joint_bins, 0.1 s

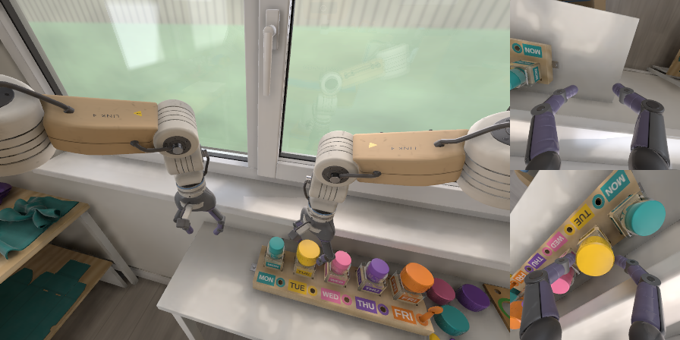R joints 99 7 -113 81 -69 11 129, 422 -127 135, 0 0 -100, 81 58 0, 59, tips 0 -38 146, 0 38 147. L joints 106 12 -114 83 -71 17 71, 436 157 182, 0 0 -100, 0 100 0, 54, tips 0 35 146, 0 -35 147. Torso joints 522. Base. Camera 108 4 644, 79 4 -61, 5 -100 0

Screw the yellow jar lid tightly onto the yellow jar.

131 127 122 131 134 130 90 123 128 127 128 128 128 128 128 128 128 128 128 128 128 108 128 128 128 128 128 128 128 128 128 128
